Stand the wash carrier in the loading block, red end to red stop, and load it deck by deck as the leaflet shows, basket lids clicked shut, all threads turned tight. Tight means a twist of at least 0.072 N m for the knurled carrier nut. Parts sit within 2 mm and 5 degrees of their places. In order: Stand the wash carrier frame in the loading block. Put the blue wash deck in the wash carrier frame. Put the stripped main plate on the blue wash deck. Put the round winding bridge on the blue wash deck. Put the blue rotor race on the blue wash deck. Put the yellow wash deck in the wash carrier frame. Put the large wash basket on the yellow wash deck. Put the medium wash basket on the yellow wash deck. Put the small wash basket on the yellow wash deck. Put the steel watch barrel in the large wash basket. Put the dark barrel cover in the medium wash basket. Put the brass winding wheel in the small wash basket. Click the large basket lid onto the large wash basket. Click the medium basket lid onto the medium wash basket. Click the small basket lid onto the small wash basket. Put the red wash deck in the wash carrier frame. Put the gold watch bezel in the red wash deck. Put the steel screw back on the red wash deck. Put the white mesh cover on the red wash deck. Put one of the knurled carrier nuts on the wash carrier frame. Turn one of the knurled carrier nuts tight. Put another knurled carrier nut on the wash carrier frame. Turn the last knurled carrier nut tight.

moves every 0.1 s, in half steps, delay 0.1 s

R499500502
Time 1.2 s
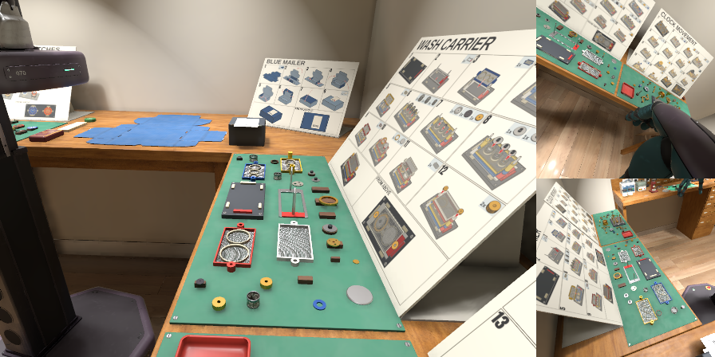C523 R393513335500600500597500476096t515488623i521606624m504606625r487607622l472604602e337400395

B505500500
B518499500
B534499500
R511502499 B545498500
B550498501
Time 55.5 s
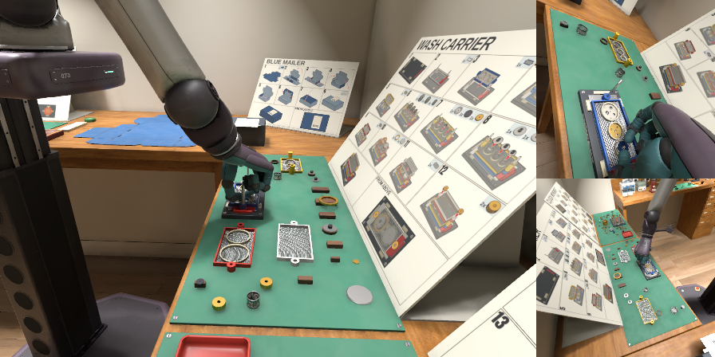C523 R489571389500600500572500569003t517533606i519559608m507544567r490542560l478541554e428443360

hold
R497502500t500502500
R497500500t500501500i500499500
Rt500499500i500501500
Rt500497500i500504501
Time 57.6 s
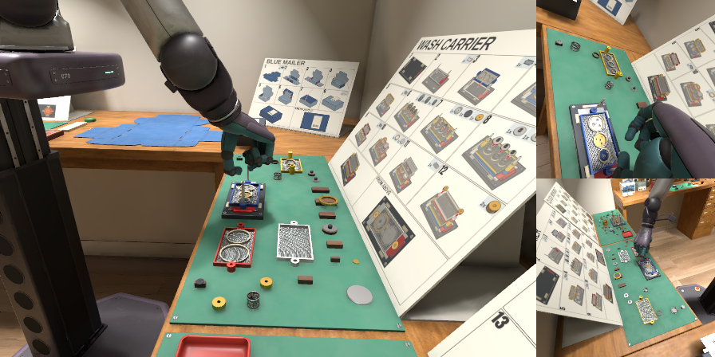C523 R489556389500600500572500569007t517531606i518563608m507544574r490541565l478539559e426430368

hold
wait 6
Rt500499501i499501502m500500501
Rt501493508i499509511m499501512
Rt501478517i500524517m498510532
Rt499465516i504536514m498538547
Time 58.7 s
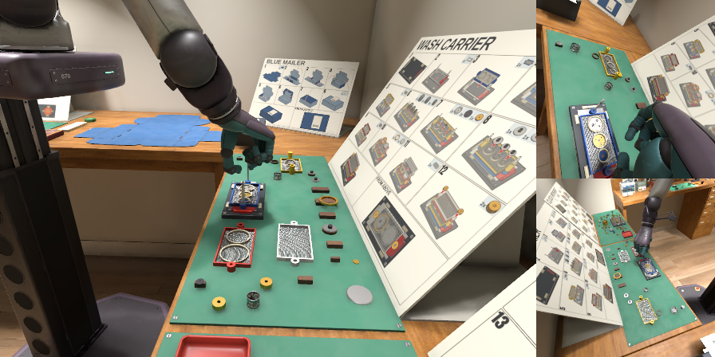C523 R489556388500600500572500569010t517530608i517566612m506543577r490540566l478539560e425429368

Rt498465509i504532505m500558539
Rt498477501i506518499m502547519
Rt498489498m502530503
Rm501512499
Ri501501500
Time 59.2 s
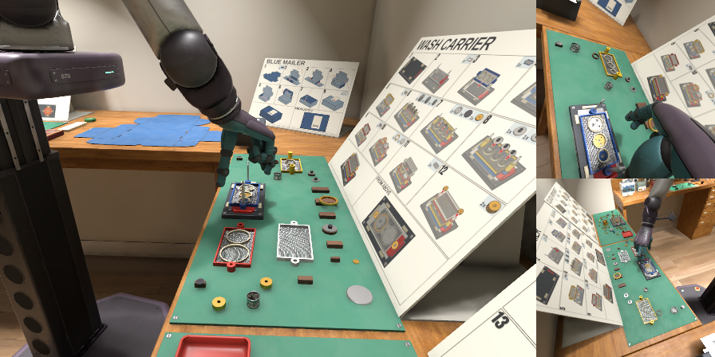C523 R489556388500600500572500569096t516489624i523605625m506600626r490540566l478539560e425429368

R499494502t500511501i500488501m500489500
R501482506i500488501m500488500
R507474521500506500500t500515501i500488500m500488500
R518472545500516500500t500512500i500491499m500488500
R529476572500526500500t500513500i500489500m500488500
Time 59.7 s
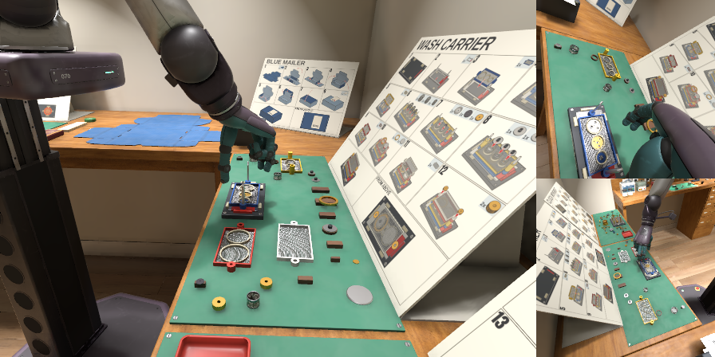C523 R490554389500600500573500568079t515499624i523593626m506594625r490540566l478539560e425428369

R541484597500534500500t500512500i500488500m500488500
R546494612498540499500t500504500i500498500m500499500
R549502621498544499500t500507500i500497500m500498500r500500497l500500498
R548510623500544500500t500499500m500499500r500500501l501500500
R547514620500544500500t500504500i500496500m500495499r500500499l501500499
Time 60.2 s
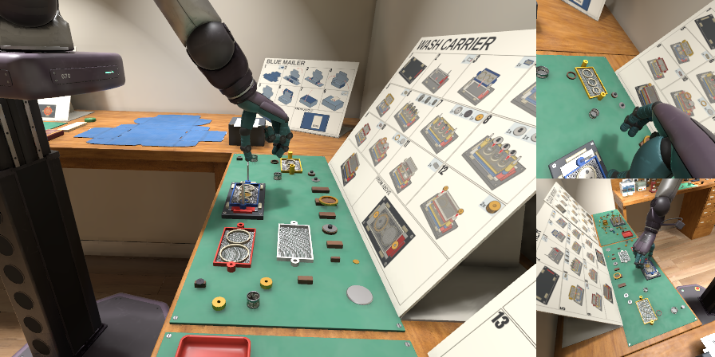C523 R499551409500600500587500549054t515513624i523582625m506583626r490540565l478539559e428429371

R549520618500544500500t499500500i500498500m500497500r500500502l500500501e567604490
R550526617498544499500t500504500i500498500m500498500r500500501e580602518
R550534614498542499500t500499500i501500500l500500501e589596546
R545542610500540497500t500499500
R541548597500536497500
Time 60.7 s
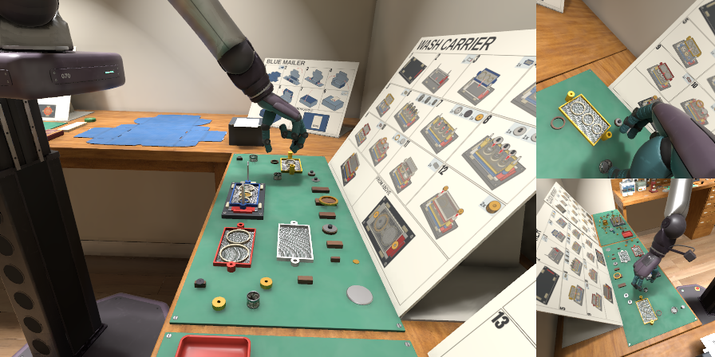C523 R510556434499600500598501518047t515516624i524578625m506578625r490540566l478539559e442449371

R530552578500530497500
R522548553498520499500i499500500
R510544529
R503530512500504500500
hold
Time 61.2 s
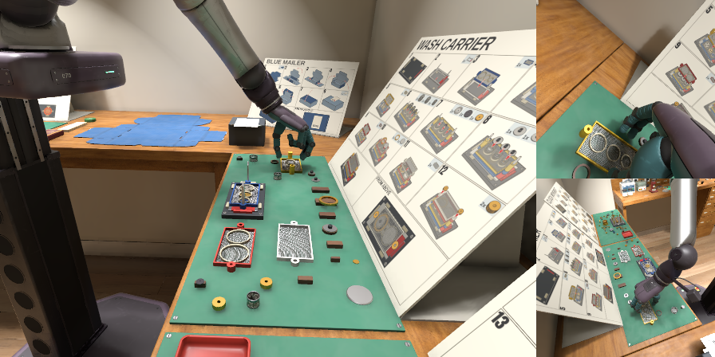C523 R517567450500600499600500499049t515515624i524579625m506578625r490540566l479539560e456462384

R498506499
hold
R498500499
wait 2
R498502499
R498506499501502498500e499512494
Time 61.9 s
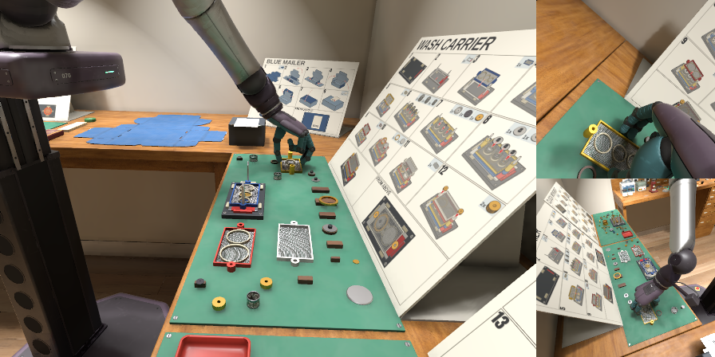C523 R517569450499600500600501498049t515515624i523579625m506578625r490540566l479539560e456464385

R500508497e501518496
R500508497
hold
hold
hold
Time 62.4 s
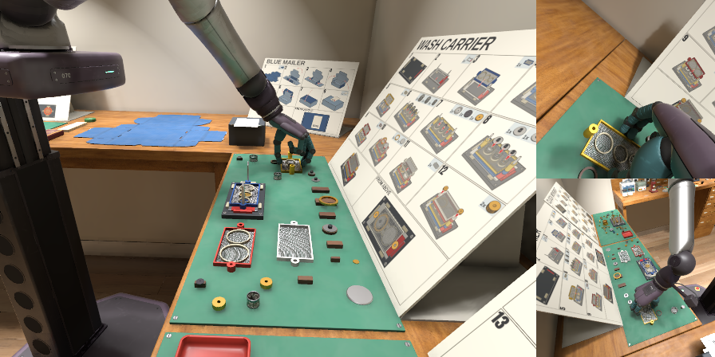C523 R517571450500600500600500497049t515514624i523579625m506578625r490540566l479539560e456467385

Rt500505500i500495500m500495500
Rm500499500
Ri500499500
Rt500505500i500502500m500501500
hold
R498502499t500505500
Rt500506500
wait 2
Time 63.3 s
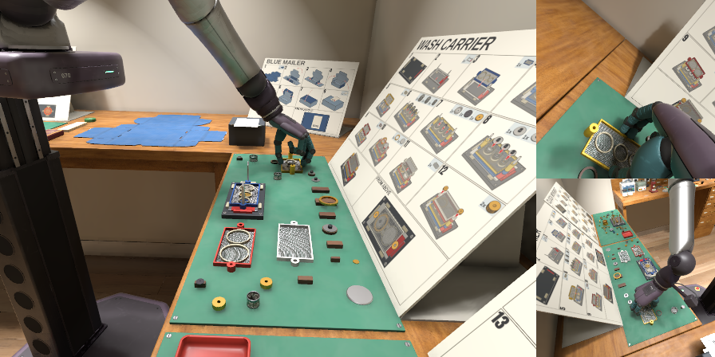C523 R517571450500600500600500497045t515518625i523579626m506579626r490540566l479539560e456467385

Rt500506500
Rt501506500
hold
Rt501506500
Rt501504499i500499500m500498500
Rt501510498i500496500m500495499r500500498l500500499
Rt501514496i500493499m500493498r500500497l501500497
Rt501516496i500493499m500492498
Rr500500497
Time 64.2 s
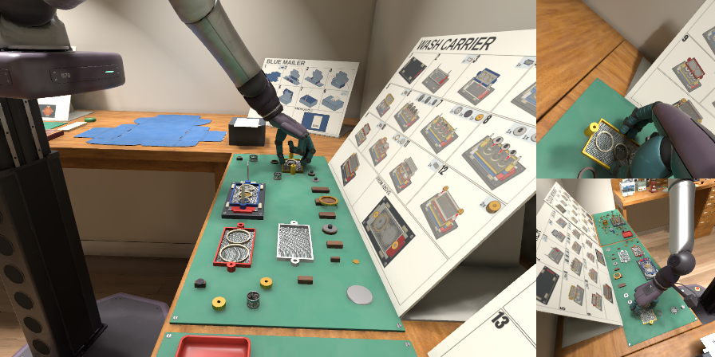C523 R517571450500600500600500497040t515522625i524576625m506578625r490540565l479539559e456466385

R496502499r500500497l501500497
R496496499
R496490499r500500497
R497480500r500500497l500500498
R497474500
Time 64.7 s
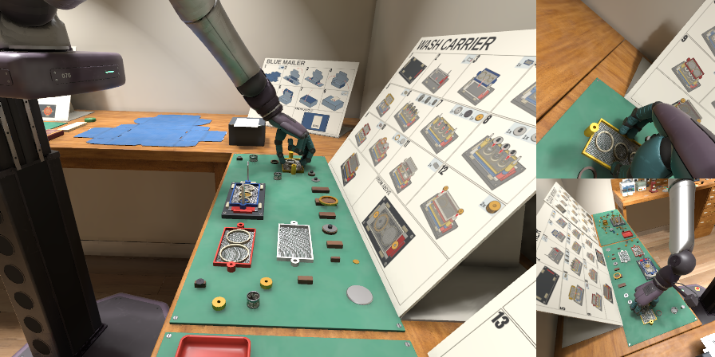C523 R517570450500600500600500497039t514523624i524576625m507579625r490540560l479539554e456466385

R498478499
Rr500501498l500501498
hold
hold
R497488497r499501499l500501499
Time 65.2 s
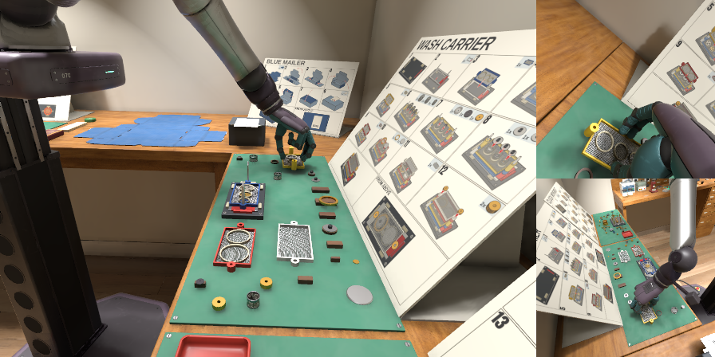C523 R517567450500600500600500497039t514523624i524576625m507579625r491541557l479540552e456463384

R495480493
R488468483
R483462471r500502499l500501500
R473458453e467464458
R465456438e456460447
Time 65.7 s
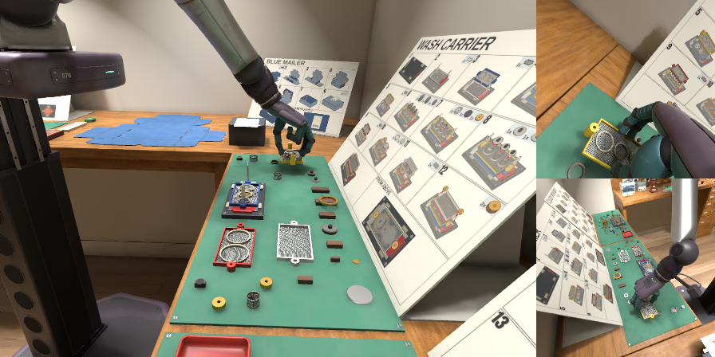C523 R515562447500600500600500497039t514523624i524576625m507579625r490542556l478541551e454459382

R456456421e442454435
R449458408498502499500
R443460395
R438464389e411448429
R436470385
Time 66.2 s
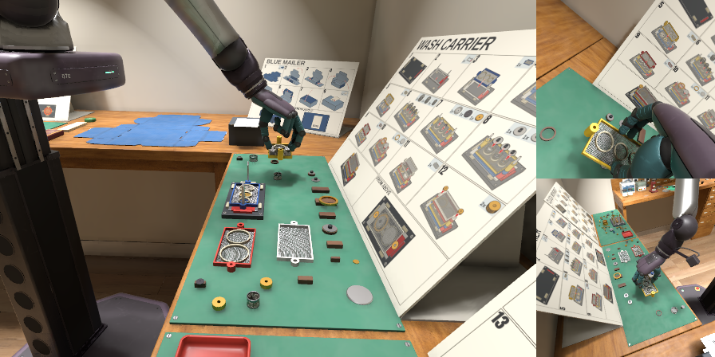C523 R506553429501600499600499496039t514523624i524576625m507579625r490543556l478542551e441449370

R436474385
R436480388501502498500e397462443
R440486393e401470451
R447496406e414482460
R456504424e434490470
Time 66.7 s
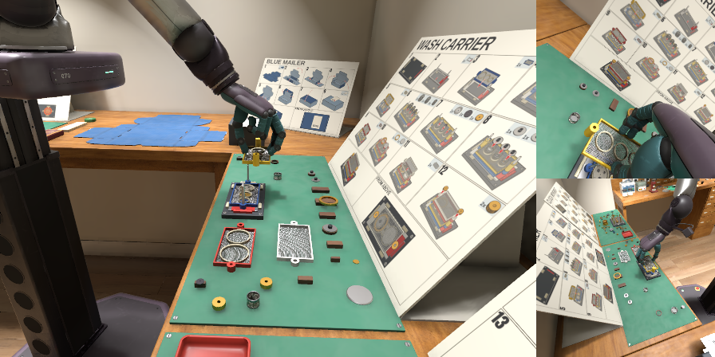C523 R493549405502600500600498495039t514523624i524576625m507579625r490543556l478542551e420440356

R470514451e460506476
R484520472e481516482
R492516488e494516488
hold
hold
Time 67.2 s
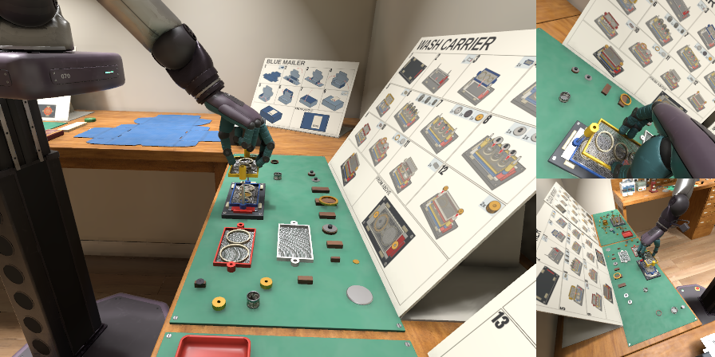C523 R488552396502600500600498495039t514523624i524576625m507579625r490543556l478542551e411441351

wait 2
R500500503500502500500
R502502504
R502504504
R500504503
R499506502
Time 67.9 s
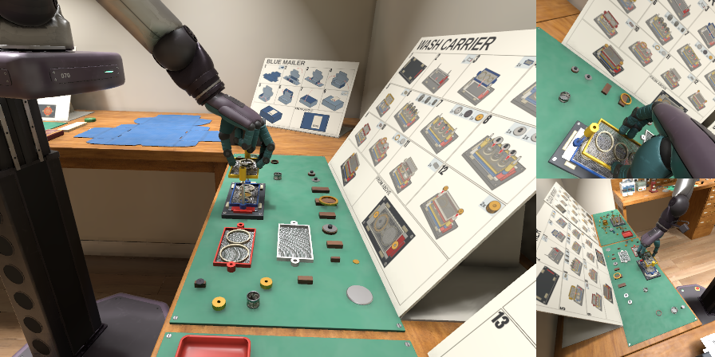C523 R488552397502600500600499495039t514523624i524576625m507579625r490543556l478542551e412441351

R497508500
R497510500
R497510500
R499514502
R499518502
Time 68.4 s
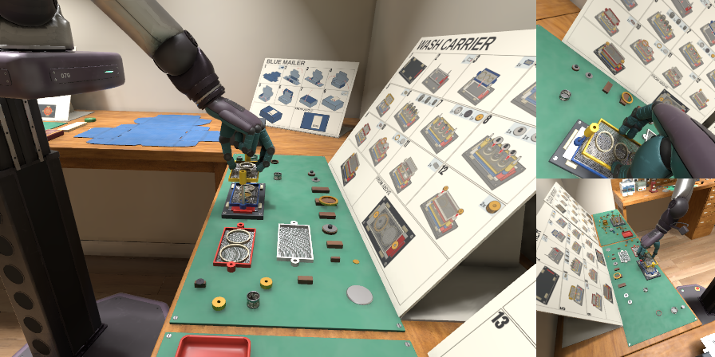C523 R488554397502600500600498494039t514523624i524576625m507579625r490543556l478542551e412444350

R499520502
R499522502
R497522500
R497522500
R497522500e505528494
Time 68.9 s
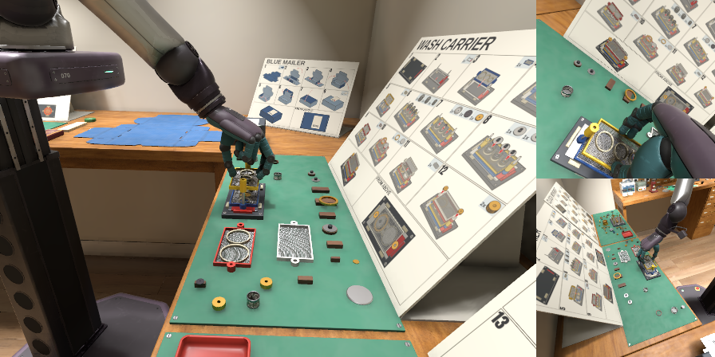C523 R488559397502600500600498495039t514523624i524576625m507579626r490543556l478542551e414448349

R499522502e507528495
R499522502e505528494
R499520502e505526494
R499514502e504518495
Re503510497
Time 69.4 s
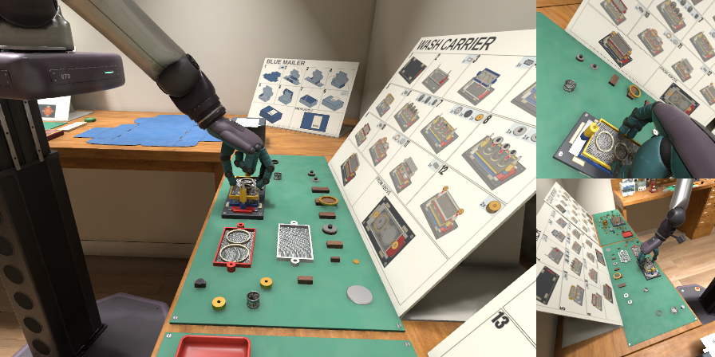C523 R488564397501600500600499494039t514523624i524576625m507579626r490543556l478542551e414454347

Rt502509498i499497500m499494499r500499502l500499501
Rt501500499i499500500m500497499r500499503l501499503
Rt501493500i500502500m500499500r500498508l501497506
Rt501492500i500503500m500500499r500499505l501498507
Rt501492500
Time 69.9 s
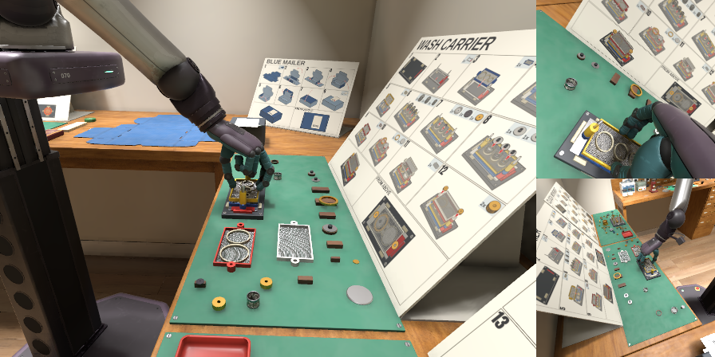C523 R488565397502600500600498495040t514522624i523576625m506578625r490542559l479540554e415455347

Rt500496500i500501500r500500502
Rt500499500r500500502l500500501
Rm500500501l500500501
Rr500500502
hold
Rr500499501
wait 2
R498488506499502502500
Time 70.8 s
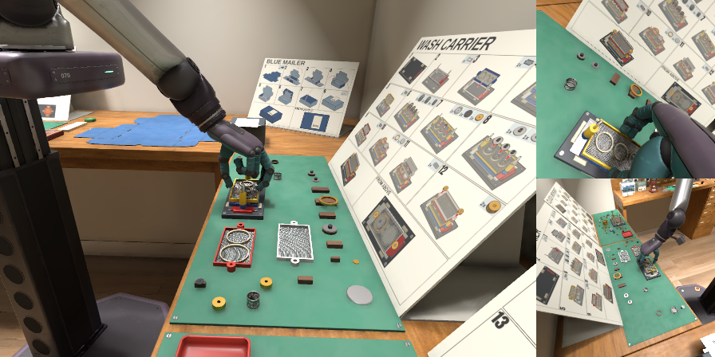C523 R488565397502600500600498494049t515515624i523579625m506579626r490540566l479539560e415455347

R499476514499504502500t500505500i500495500m500494500
R499466540500508500500e521482519
R501464570500514500500t500505500i500495500m500494500e538494523
R501470601500520500500t500504500i500496500e567510535
R502476622500524500500t500502500i500499500m500498499e594522555
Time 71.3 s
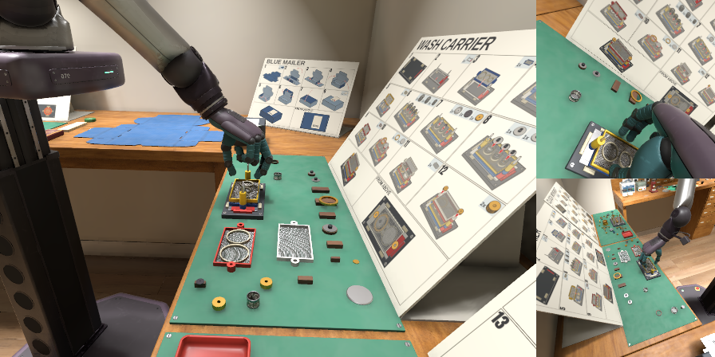C523 R489559404501600500599499489038t515520624i523574625m506573626r490540566l479539560e418452349

R502486635500528500500t500507499i500497499m500496498r500500499l500500498e611534569
R500492641500528503500t500501500i500499500m500498500r500500501l501500500e617542584
R500500641500528503500t500506499i500496499m500497499r500500499l500500499e620548603
R500506641499528502500t500498501i500500501m500502501r500500501l500500501e615552613
R500516638500528500500e606558623
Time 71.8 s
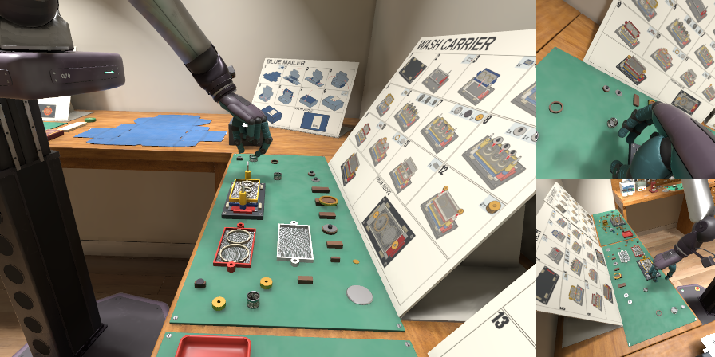C523 R490557433500600500595500469029t515525624i523570625m506569624r490540565l479539559e440459364

R500524631500526500500e592562628
R501532614500524500500t500499500e572562614
R499536591499518502500
R498538560500512500500
R498534532500506500500
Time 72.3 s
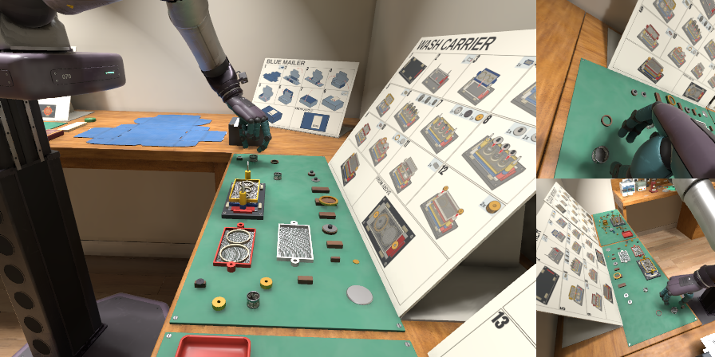C523 R490564458499600500588500453033t515522624i523571626m506571625r490540566l478539560e459471388

R498524512
hold
hold
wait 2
R497502497
R497506497
